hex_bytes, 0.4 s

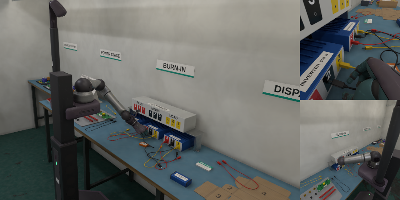R 16 856 1804, 42 82 40, 69 0 -73, 8, tips 14 30 124, 16 64 125, 7 43 71, -10 41 64, -22 39 58. Base. Camera 887, 2 29 96, 100 -5 0

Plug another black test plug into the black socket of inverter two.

7F87FF811800800800FBF8018478008037B88058018118298007F681580A800813800800800
